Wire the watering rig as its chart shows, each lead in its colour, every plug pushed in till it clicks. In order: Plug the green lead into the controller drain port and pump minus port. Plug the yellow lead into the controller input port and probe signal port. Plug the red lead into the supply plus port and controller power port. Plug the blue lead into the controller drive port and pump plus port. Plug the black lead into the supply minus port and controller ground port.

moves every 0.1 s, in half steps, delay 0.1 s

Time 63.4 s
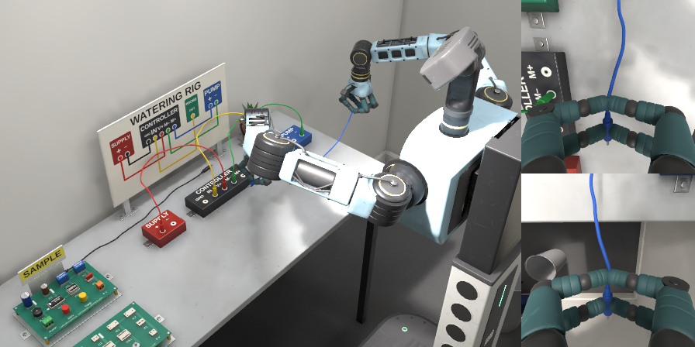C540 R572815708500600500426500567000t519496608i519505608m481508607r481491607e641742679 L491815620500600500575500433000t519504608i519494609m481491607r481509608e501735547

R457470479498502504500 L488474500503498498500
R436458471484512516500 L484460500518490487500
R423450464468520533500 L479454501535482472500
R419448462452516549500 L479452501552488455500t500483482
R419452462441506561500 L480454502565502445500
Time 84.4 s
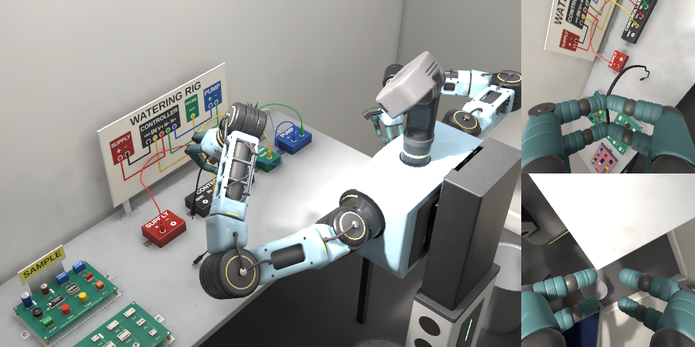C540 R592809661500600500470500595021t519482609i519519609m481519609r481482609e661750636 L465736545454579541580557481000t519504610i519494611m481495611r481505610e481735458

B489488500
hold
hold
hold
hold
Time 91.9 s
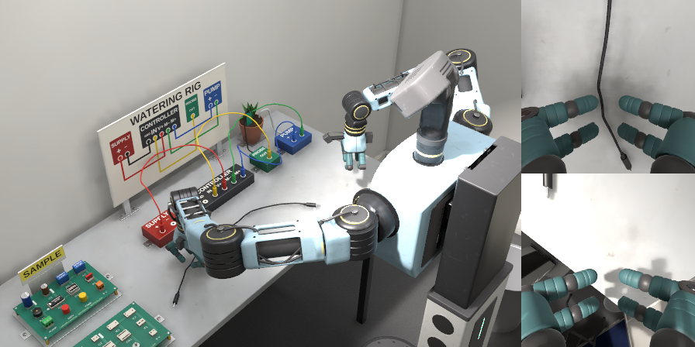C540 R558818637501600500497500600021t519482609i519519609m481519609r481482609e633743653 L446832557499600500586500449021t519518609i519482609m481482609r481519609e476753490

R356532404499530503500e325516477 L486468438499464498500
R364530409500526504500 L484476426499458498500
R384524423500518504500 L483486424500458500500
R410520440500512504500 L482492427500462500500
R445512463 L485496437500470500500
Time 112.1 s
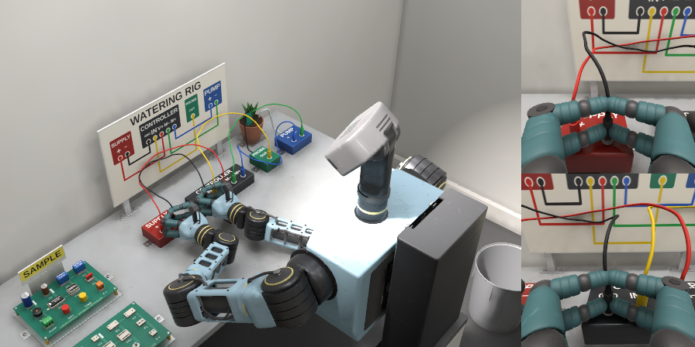C540 R449820615426503568568500574000t519496607i519505607m481509607r481491608e562817554 L428818592426502567567500574000t519504607i519495607m481491608r481509608e455787486

R501504502500498500500 L501530502
L503524501500502500500
L503522501
Rm500477473r500523473 L503516501
L503508501
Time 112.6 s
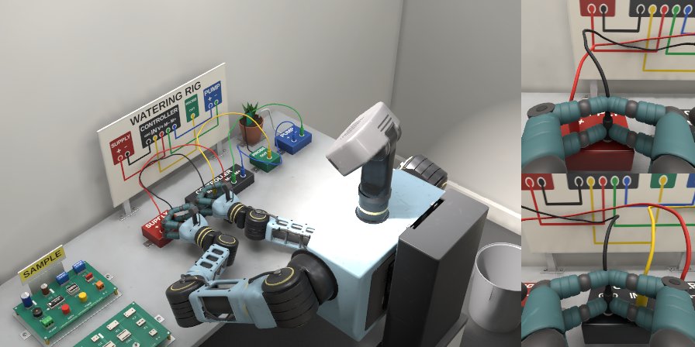C540 R449820615426503567567500574000t519496607i519505607m481509608r481491608e562816555 L428820592426502568568500574000t519504607i519495607m481491608r481509608e456788487

L503506501
L503502501
hold
hold
hold
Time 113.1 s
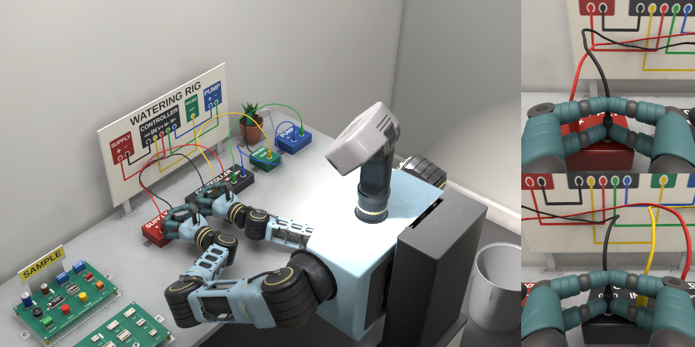C540 R449820615426503567567500574000t519496607i519505607m481509608r481491608e563817555 L428820592427503568568500573000t519504607i519495607m481491608r481509608e455787486

R501500502 L501500502500500500500
hold
hold
hold
R503500501500500500500 L503500501500500500500
hold
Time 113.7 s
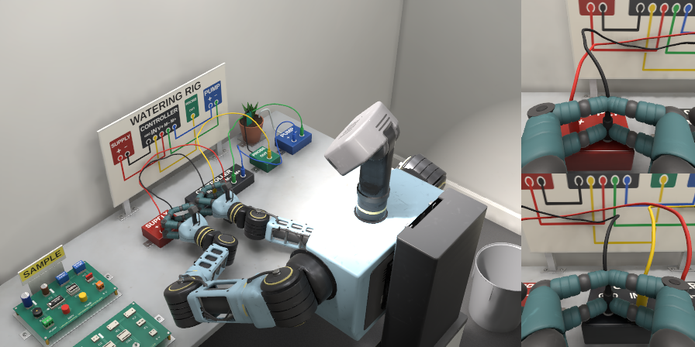C540 R449820615426503567567500574000t519496607i519505607m481509608r481491608e563817555 L428820592427503568568500573000t519504607i519495607m481491608r481509608e455787486

hold
hold
R503498501 L503498501
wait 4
R503502501t500511490i500483482m500481481r500519481 L503500501t500490490i500518481m500519481r500481481
R503504501501500502500t500499498i500497495m500494494r500507494 L503502501t500501497i500504494m500507493r500494493
Rt500489502i500510502m500506501r500494501 L503504501t500511502i500491501m500495501r500506501
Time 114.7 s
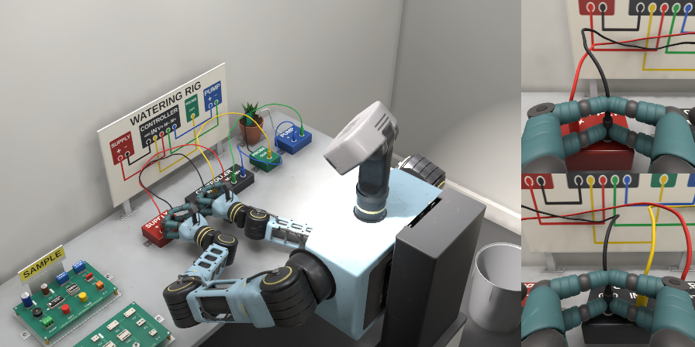C540 R449820615426503567567500574000t519496607i519505607m481509608r481491608e563817555 L428820592427503568568500573000t519504607i519495607m481491608r481509608e455787486

Rt500488502i500512502m500508501r500492501 Lt500512503i500488502m500492502r500509502
Rt500489502i500512502m500509502r500491501 Lt500510503i500487503m500491502r500510503
Rt500492502i500506502m500505502r500492502 Lt500507502i500493501m500494501r500508502
Ri500502500m500502501 L507498503501498502500t500505501i500498500m500498500r500506501
Rt500496501 Lr500505501
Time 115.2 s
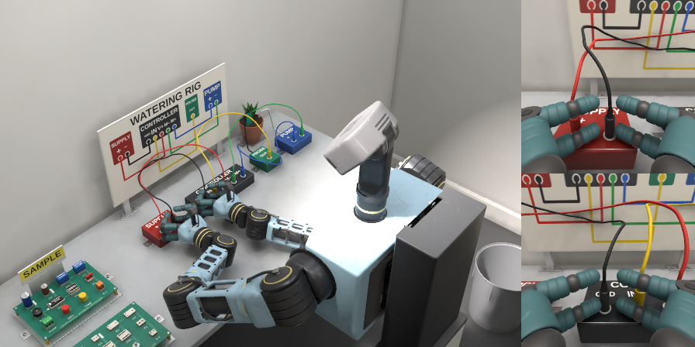C540 R450821616426503567567500574018t519484609i519517609m481517609r481484608e564817555 L427821592427503568568500573018t519516609i519483609m481483609r481516609e455787485

Ri500499500 Lt500503500m500501500
hold
Lr500503500
R498494489t500492500i500505500m500506501r500492500 L511496503t500508500i500495500m500495500r500508499
R513486478t500487501i500510501m500512502r500486501 L524488490t500513502i500491502m500491502r500514501
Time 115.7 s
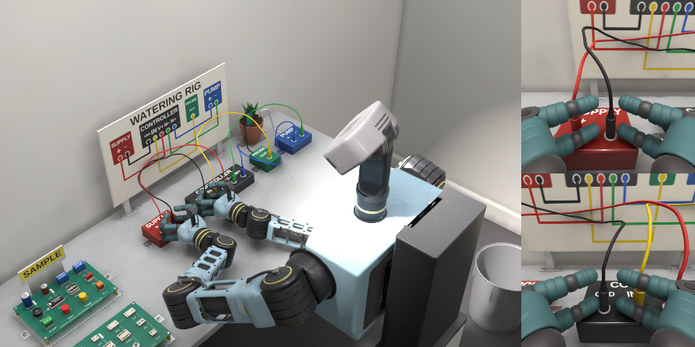C540 R450820616425503566566500575019t519482609i519517609m481517609r481482609e564817555 L427820591427502569569500573020t519518609i519483609m481483609r481518610e455788485

R532474460t500486501m500514502r500486501 L544476472t500514502m500491502r500515501
R560448445t500488501m500513502r500488501 L563450446t500511501m500493502r500513501e479492461
R587426439i500502501m500504501r500491501 L571428420m500497500e472482445
R619428461m500501501 L553430387m500499500e467478413
R642446492t500494500m500500499r500494500 L521450359t500505500r500507500e467474387
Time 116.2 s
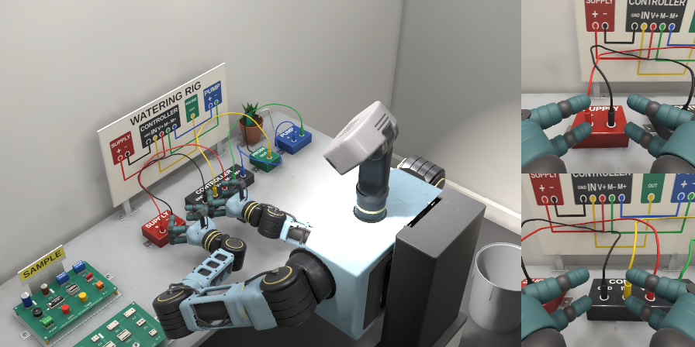C540 R461812608425503566566500575037t519473611i519526610m481527611r481473611e573820551 L436812581428503569569500572037t519527611i519474611m481473611r481527611e451786477

R633468512t500499500m500500499r500499500 L501472365t500501500r500502500e475474384
R608480517t500500499r500500499 L492486389t500500499r500501500e486476403
R568490513r500501499 L493492430r500500499
R535494507 Lr500499500
L497498488r500499500
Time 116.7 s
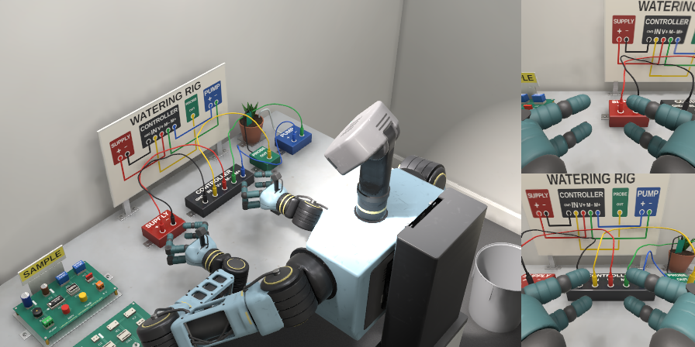C540 R484807610426503567567500574036t519474610i519526611m481526610r481474611e596821551 L437807558427503568568500573036t519526610i519474611m481474611r481526611e446781456

Lr500500501
Lr500501500
hold
hold
hold
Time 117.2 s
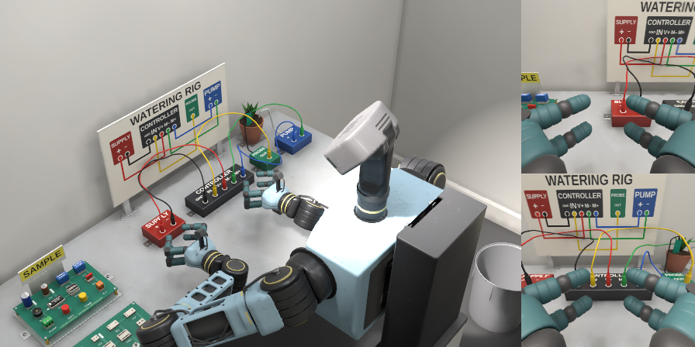C540 R484807610426503567567500574036t519474610i519526611m481526610r481474611e597821551 L436807557426502568568500574036t519526610i519474611m481474611r481527611e446780455

hold
hold
hold
hold
hold
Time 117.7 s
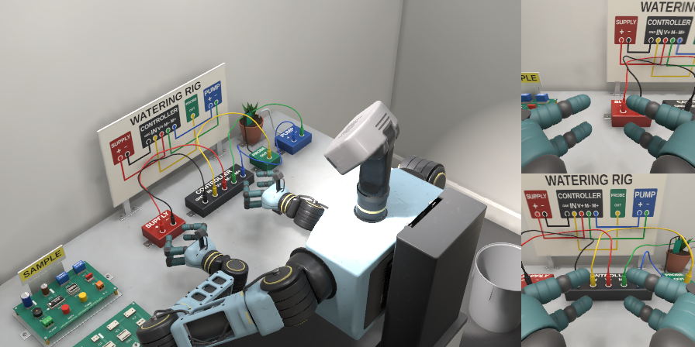C540 R484807610426503567567500574036t519474610i519526611m481526610r481474611e597821550 L436807557426502568568500574036t519526610i519474611m481474611r481526611e446780455

done
